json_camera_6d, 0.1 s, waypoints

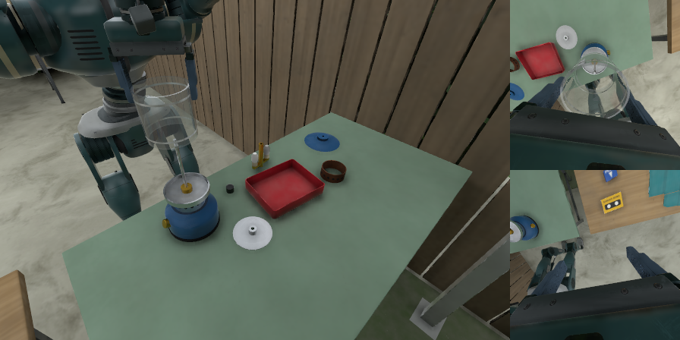R -552 -60 250, 0 76 65, -76 42 -50, 110. L -173 -143 464, 0 76 65, -99 7 -9, 104. Base. Camera 570, 0 -76 -65
{"right": {"position": [-0.552, -0.060, 0.250], "rotation": [0.655, 0.489, -0.576, -0.756, 0.423, -0.500], "gripper": 0.110}, "left": {"position": [-0.173, -0.143, 0.464], "rotation": [0.112, 0.643, -0.757, -0.994, 0.069, -0.089], "gripper": 0.104}, "base": [0.000, 0.000, 0.000]}

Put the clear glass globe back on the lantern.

{"right": {"position": [-0.552, -0.060, 0.250], "rotation": [0.655, 0.489, -0.576, -0.756, 0.423, -0.500], "gripper": 0.110}, "left": {"position": [-0.172, -0.090, 0.509], "rotation": [0.119, 0.643, -0.757, -0.993, 0.074, -0.094], "gripper": 0.098}, "base": [0.000, 0.000, 0.000]}
